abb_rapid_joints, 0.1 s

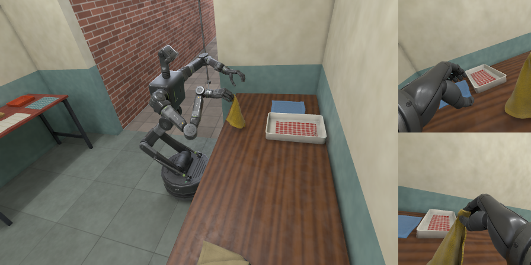R joints 59 21 -55 128 -14 -95 80, 523 -50 279, 75 23 -62, 66 -35 66, 0, tips 19 47 122, 20 59 127, 4 51 124, -12 48 122, -28 51 109. L joints 113 71 -103 124 43 -33 82, 527 198 280, 45 -45 -77, -85 3 -52, 57, tips 15 -11 124, 21 -83 125, 4 -82 125, -13 -83 121, -27 -85 109. Torso joints 252. Base. Camera 829 -1388 986, -33 74 -58, 94 31 -13
T_ROB_R: MoveAbsJ [58.9,21.2,-54.7,128.1,-13.8,-95.2,80.2], vmax, fine, tool0;
T_ROB_R: g_MoveTo 0.0;
T_ROB_R: Set_thumb [19.2,46.9,121.8];
T_ROB_R: Set_index [20.2,59.4,126.9];
T_ROB_R: Set_middle [4.2,51.4,123.9];
T_ROB_R: Set_ring [-12.2,48.3,121.6];
T_ROB_R: Set_little [-27.7,50.8,109.3];
T_ROB_L: MoveAbsJ [113.0,71.2,-102.7,123.7,42.5,-33.5,82.3], vmax, fine, tool0;
T_ROB_L: g_MoveTo 56.7;
T_ROB_L: Set_thumb [14.9,-10.9,124.2];
T_ROB_L: Set_index [21.3,-82.8,125.2];
T_ROB_L: Set_middle [3.8,-82.4,125.5];
T_ROB_L: Set_ring [-12.9,-83.2,121.4];
T_ROB_L: Set_little [-27.0,-85.4,109.2];
Set_torso [251.7];
Set_base [0.0,0.0,0.0];

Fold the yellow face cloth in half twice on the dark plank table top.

T_ROB_R: MoveAbsJ [61.5,22.7,-51.9,128.7,-6.3,-94.7,75.6], vmax, fine, tool0;
T_ROB_R: Set_thumb [19.7,71.8,107.6];
T_ROB_R: Set_index [19.6,35.2,116.6];
T_ROB_R: Set_middle [4.7,45.6,120.8];
T_ROB_R: Set_little [-27.5,51.2,109.3];
T_ROB_L: MoveAbsJ [109.7,75.1,-103.2,123.5,40.5,-25.6,82.2], vmax, fine, tool0;
T_ROB_L: g_MoveTo 57.2;
T_ROB_L: Set_thumb [15.0,-11.3,124.2];
T_ROB_L: Set_index [21.3,-83.1,125.2];
T_ROB_L: Set_middle [3.8,-82.6,125.5];
T_ROB_L: Set_ring [-12.8,-82.7,121.4];
Set_base [0.2,0.0,0.0];
